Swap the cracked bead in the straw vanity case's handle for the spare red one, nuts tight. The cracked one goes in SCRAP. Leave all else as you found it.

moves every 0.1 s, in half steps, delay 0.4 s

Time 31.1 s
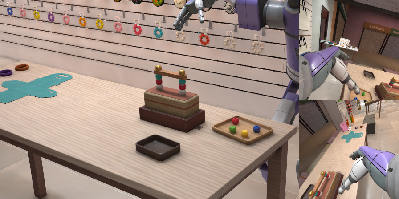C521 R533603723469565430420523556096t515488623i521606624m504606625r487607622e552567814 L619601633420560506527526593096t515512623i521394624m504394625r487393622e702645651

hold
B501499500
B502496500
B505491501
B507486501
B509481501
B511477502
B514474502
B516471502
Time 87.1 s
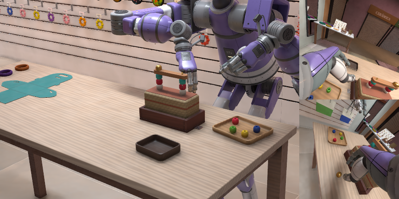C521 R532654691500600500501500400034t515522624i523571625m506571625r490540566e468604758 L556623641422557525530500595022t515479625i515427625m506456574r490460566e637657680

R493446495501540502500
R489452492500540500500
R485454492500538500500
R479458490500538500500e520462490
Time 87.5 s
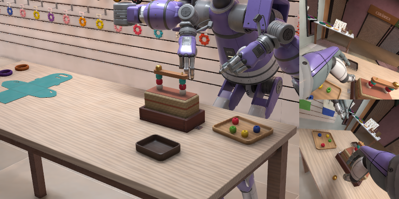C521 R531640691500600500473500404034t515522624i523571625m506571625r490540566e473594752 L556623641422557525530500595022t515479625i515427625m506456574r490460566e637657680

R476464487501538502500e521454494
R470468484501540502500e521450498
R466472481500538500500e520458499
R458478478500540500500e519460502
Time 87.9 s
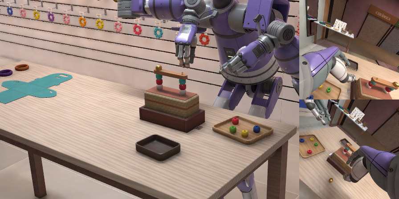C521 R529630690500600500446500416034t515522624i523571625m506571625r490540566e477587749 L556623641422557525530500595022t515479625i515427625m506456574r490460566e637657680

R455482477500538500500e519464502
R452484475500538500500
R448488472499538503500
R445494469499538503500
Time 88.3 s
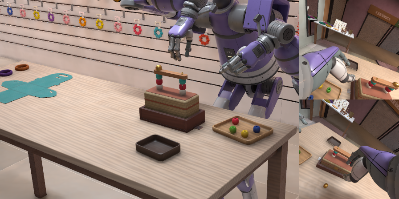C521 R522623686500600500424501435034t515522624i523571625m506571625r490540566e481577749 L556623641422557525530500595022t515479625i515427625m506456574r490460566e637657680

R446498471500536500500
R455500477500528500500
R468500485500520500500
R484500490499512503500
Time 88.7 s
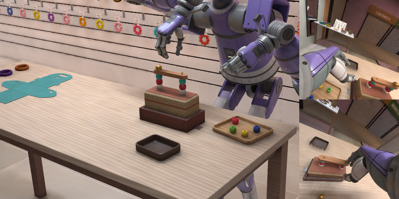C521 R511620680500600500409500459034t515522624i523571625m506571625r490540566e485575747 L556623641422557525530500595022t515479625i515427625m506456574r490460566e637657680

hold
R500500500
hold
R501504502
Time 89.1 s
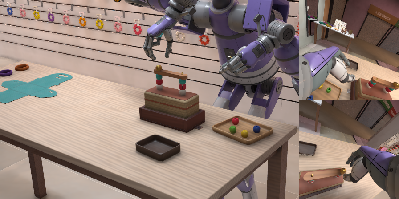C521 R503620676501600501403501476034t515522624i523571625m506571625r490540566e486576745 L555623641422557525530500595022t515479625i515427625m506456574r490460566e637657680

R503520501499498498500
R503536501t500502500i500498500m500498500e493512499
R501540502t500503500e495512498
R503534501t500501500
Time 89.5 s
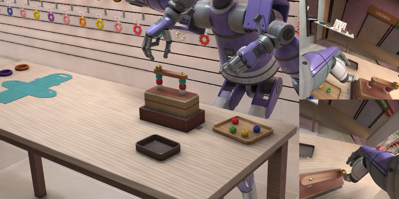C521 R502620676500600500402500478034t515522624i523571625m506571625r490540566e486576744 L556623641422557525530500595022t515479625i515427625m506456574r490460566e637657680

R502520499t500503500i500498500m500498500
Rt500499500i501500500m501500500
Rt500499500m500501500
Rt500501500i500498500m500497500
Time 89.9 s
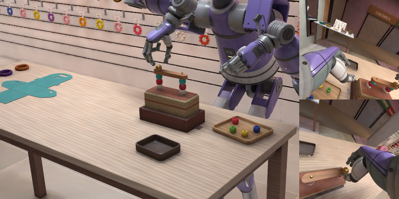C521 R503627676500600500403500478030t515525624i523569625m506570625r490540566e485579744 L556624641422557525530500595022t515479625i515427625m506456574r490460566e637657680

Rt500508500i500492500m500491500
Rt500504500i500496500m500497500
Rt500504499i499498499m500499499
Rt500507498i499498499m499497498r500500497
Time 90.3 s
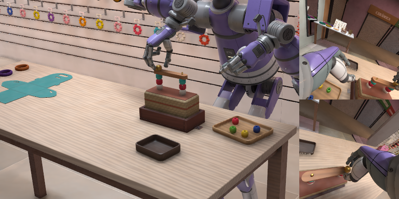C521 R503629676500600500403500478030t515525624i524569625m506569625r490540566e485580744 L556623641422557525530500595022t515479625i515427625m506456574r490460566e637657680

Rt501512496i499495498m499494497
Rt501510497r500500497
Rt500504499m500496499r500500497
Rt500499501i500498500m500499500
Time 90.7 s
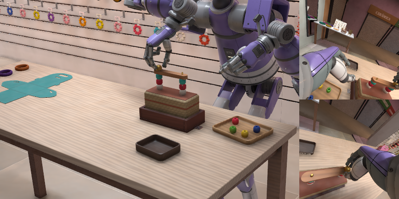C521 R503629676500600500403500478018t515532623i523564625m506565625r490540565e485580744 L556623641422557525530500595022t515479625i515427625m506456574r490460566e637657680

Rr500501498
Rt500501500
Ri499497500m500498500r500501500
hold
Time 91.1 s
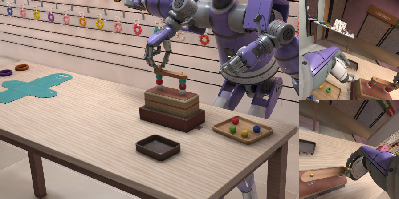C521 R503629676500600500403500478014t516534623i524563624m506563624r490540561e485580744 L555623641422557525530500595022t515479625i515427625m506456574r490460566e637657680

Rt500502500
hold
R501502502500496500500i500497499
R501502502500476500500
R500502500500450500500
R500502500500422500500t499502499e452506553
R501502502502400499500
R499502503500388500500
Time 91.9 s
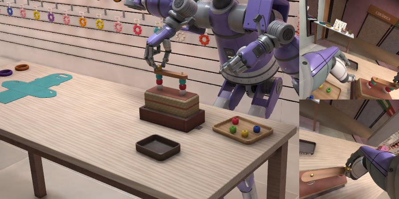C521 R503628676500600500403500475014t516535623i524563625m506563625r490541560e483580745 L556623641422557525530500595022t515479625i515427625m506456574r490460566e637657680

R498502501499386498500e445540570
R498502501499390498500r500500501
R498502501500392500500m501498500
R498502501500394500500
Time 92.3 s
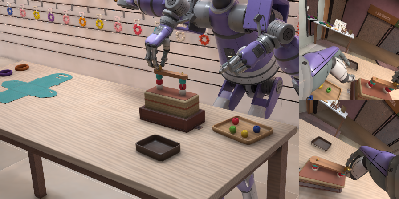C521 R503629676500600501435501424014t515535623i524563625m506563625r490541560e472584758 L556623641422557525530500595022t515479625i515427625m506456574r490460566e637657680

R497502499499394498500t501502500
R499502498501394497500
R500502500501392497500e520532450
R500502500499422498500t500502500i500499500m500499500
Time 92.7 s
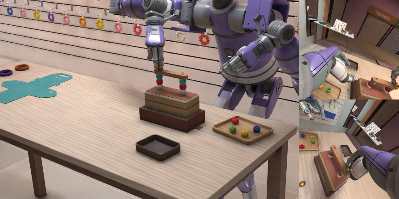C521 R503628676499600501510501401014t515534623i524562625m506563625r490541561e466593766 L556623641422557525530500595022t515479625i515427625m506456574r490460566e637657680

R502502499500462500500t499500500i500501500m500501500
R501502502503488501500t499500499i500502500m500502500
Rt499499499i500503500m500503500
R500502500500500500500t500498500i500503500m500503500
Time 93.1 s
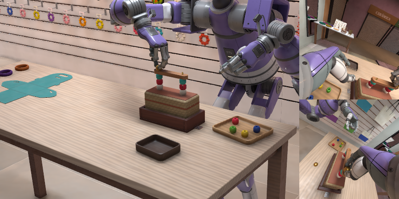C521 R502628676500600500571500429014t515533624i524562625m506562625r490541561e467599760 L555623641422557525530500595022t515479625i515427625m506456574r490460566e637657680

Rt500496500i500504500m500504500
Rt500496500
Rm500502500
R500500500500520500500t500498500i500501500m500501500r500499502
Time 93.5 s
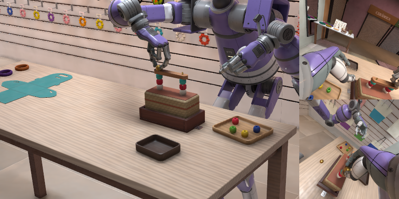C521 R502628676500600500582500443018t515532623i524564625m506564625r490541561e469600757 L556623641422557525530500595022t515479625i515427625m506456574r490460566e637657680

R500500500500546500500t500498501i500501500m500501500r500499504
R500500500500572500500t500498501
R500500500500592500500t500498501i500501500e486462543
R503500501500598500500r500500501
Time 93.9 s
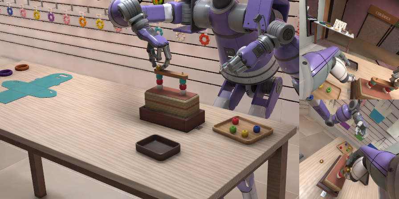C521 R502629676500600500581500441025t515528623i524567625m506568625r490541561e468600758 L556623641422557525530500595022t515479625i515427625m506456574r490460566e637657680

R503500501500604500500r500500501
R503498501499606498500
R502500499499608498500e530446470
R501500497500610500500
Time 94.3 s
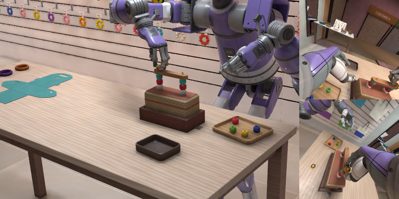C521 R502629676499600500538501407029t514525624i524568625m506569625r490540565e465593766 L555624641422557525530500595022t515479625i515427625m506456574r490460566e637657680

R501498497500614500500
R501500497500614500500t501505500i500497500m500496500e563468424
R502500499500614500500t501510500i500492500m500491500
R502500499501596502500t501502500i500501500m500499500
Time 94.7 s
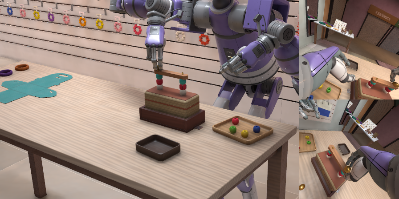C521 R503629676500600501462501408029t514525624i524569625m506569625r490540566e471583760 L555623641422557525530500595022t515479625i515427625m506456574r490460566e637657680

R502502499503554501500t500507498i500498499m500498499r500500499
R503502501502512499500t501510497i499496499m500496498r500500497
R501500502500470500500t501514496i499492499m499493498
R499500503500438500500t501508498i499496500m499495499r500500497e461498544
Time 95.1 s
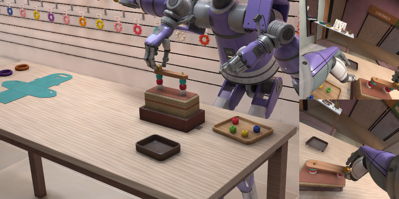C521 R503628676500600499407500464018t515531624i524564625m506564625r490540566e484579746 L556623641422557525530500595022t515479625i515427625m506456574r490460566e637657680

R498500501502410499500t500507498r500500497
R498502501502392499500t500509497i500495498m500495498
R498502501499388498500t500510497m500494498r500500497e439534575
R499502503499388498500t500512496i499494498
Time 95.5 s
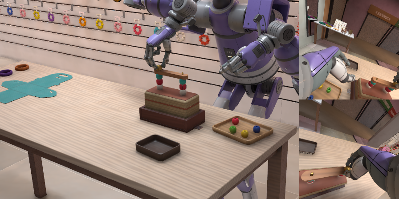C521 R503629676500600500407500464014t516535623i523563625m506563625r490541563e481579748 L556623641422557525530500595022t515479625i515427625m506456574r490460566e637657680

R500500500499390498500i499495499r500501497
R500502500499396498500i499494499m500493497
R500502500499400498500t500512496r500501498e485544510
R499502498500398500500
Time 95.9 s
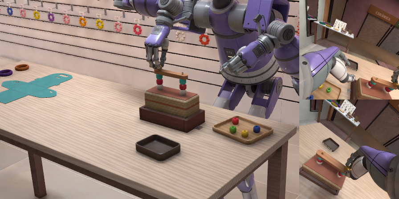C521 R503629676500600501458500409013t516534624i524562624m506562625r490541559e469585763 L555623641422557525530500595022t515479625i515427625m506456574r490460566e637657680

R499502498500396500500e509560460
R499502498499396498500t500511497i499496499m500494498r500501499
R500502500501426497500t500504499i500499500m500498500r500501500
R502502499t500500499i500501500m500501500r500500501
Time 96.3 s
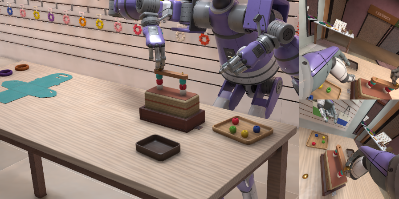C521 R502628676499600500533501406013t515535623i524562625m505562625r490542557e465595765 L555623641422557525530500595022t515479625i515427625m506456574r490460566e637656680

R502502499501516502500t500499500i500502500m500502500r500499501
R500502500501550502500t500499500i500502500m500503500
R501502502501576502500t500499500i500503500m500503500e480472546
R501502502500592500500t500496500i500505500m500505500r500500501
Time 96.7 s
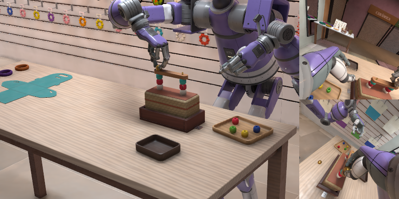C521 R502628676501600500581499441014t515533624i524562625m505562625r490543556e469602757 L555623641422557525530500595022t515479625i515427625m506456574r490460566e637657680

R503498501498600501500t500494500i500505500r500499504
R502500499499604498500i500503500r500499505
R502498499499606498500m501501500r500499506e516452488
R502500499500610500500r500499505
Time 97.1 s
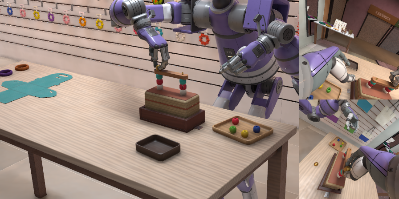C521 R502629676499600501551501414020t515531624i524565625m506565625r490542557e465597764 L555623641422557525530500595022t515479625i515427625m506456574r490460566e637656681

R502498499500610500500
R503498496500614500500r500500502e555458430
R501500497500614500500t500504500i500496500m500495500
R502500499501612502500t500510500i500490500m500490500e569478423
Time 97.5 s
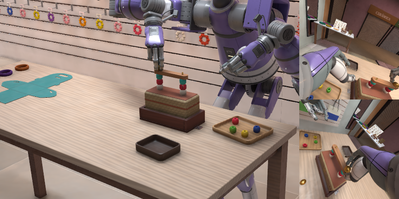C521 R503629676500600501486501401029t515525624i524569625m506569625r490540562e467590765 L555624641422557525530500595022t515479625i515427625m506456574r490460566e637657680

R503500501503588501500t500502500i500499500m500499500e563474442
R502498499503548501500t501506499i500498499m500498499r500500498
R503500501500502500500t501510496i499496498m499496497r500500497e507486501
R501502502500464500500t501513496i499494498m499494497r500500497e479494526
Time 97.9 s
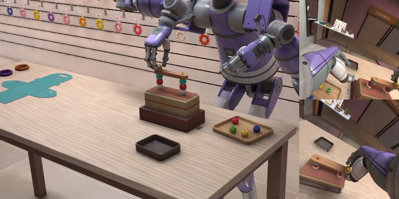C521 R503629676501600500413500450024t515527624i524566625m506566625r490540566e481581747 L556623641422557525530500595022t515479625i515427625m506456574r490460566e637657680

R499500503502432499500i499494499m500494498r500500497
R498500501502406499500r500500497
R498500501499390498500r500500497
R498502501499388498500t501510497i499494498m500494498r500500497
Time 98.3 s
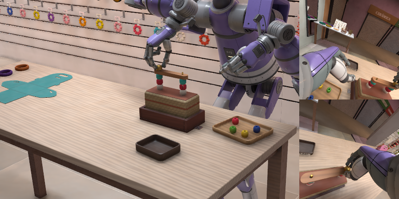C521 R503629676500600500404500473015t516534623i524563625m506563624r490540564e484578746 L556624641422557525530500595022t515479625i515427625m506456574r490460566e637657680

R500502500500390500500r500501497
R500502500500392500500i499494498e465542546
R500502500499392498500
R500502500501394497500t501511497r500501499
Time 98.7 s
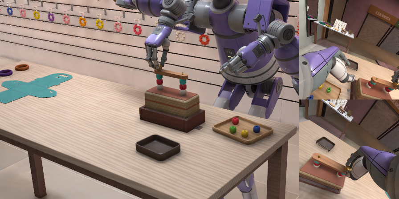C521 R503629676500600500444500417014t515534623i523563625m506563624r490540560e471584760 L555623641422557525530500595022t515479625i515427625m506456574r490460566e637657680

R500502500502396499500
R500502500500392500500
R500502500500402500500t501507498i500496499m500496499
R502502499500440500500t500502500i500499500m500499500
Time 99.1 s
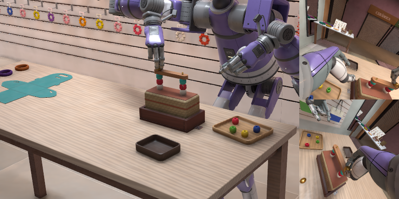C521 R502629676500600500520500402013t515534623i523562624m506562624r490541557e465594766 L555623641422557525530500595022t515479625i515427625m506456574r490460566e637657680

R502502499500476500500t500499500i500501500m500501500e509498487
Rt500499500i500502500m500502500
Rt500499499i500503500m500503500
Rt500498499i500503500m500503500
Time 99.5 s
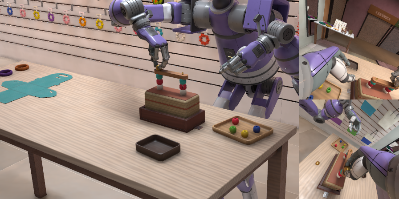C521 R502628676500600500579500439014t515533623i524562624m506562624r490542557e469601757 L555623641422557525530500595022t515479625i515427625m506456574r490460566e637657680

Rt500498500m500503500
Rt500498500
R500500500500520500500
R500500500500546500500t500498500i500502500m500501500r500499504
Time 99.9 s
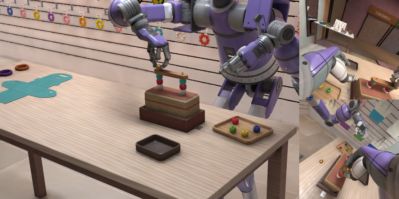C521 R502629676500600500582500443019t515531623i524564625m506564624r490542557e469600757 L556623641422557525530500595022t515479625i515427625m506456574r490460566e637657681

R501500502500572500500t500497501i500502501m500502501r500499505
R501498502500590500500t500497501i500502501r500499506
R501498502500600500500r500499505e493452535
R503500501500602500500t501499500i500501500
